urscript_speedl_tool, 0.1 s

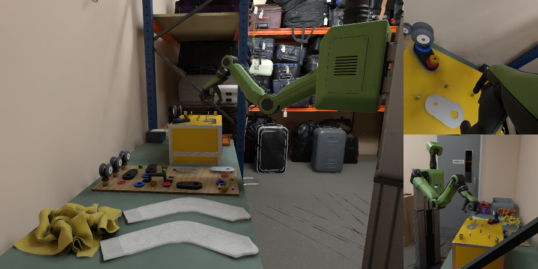R 48 105 1285, 6 99 8, -91 2 41, 37, tips 15 11 113, 15 83 114, 6 43 74, -10 40 66. Base. Camera 391, 0 20 98, 100 0 0

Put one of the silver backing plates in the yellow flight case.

speedl(in_tool([0.057, 0.020, 0.091, -0.09, -0.07, -0.17]), a=5)
rq_move(157)
set_thumb([0.000, 0.000, 0.000])
set_index([0.000, 0.000, 0.000])
set_middle([0.000, 0.000, 0.000])
set_ring([0.000, 0.000, 0.000])
set_base([0.000, 0.000, 0.00])
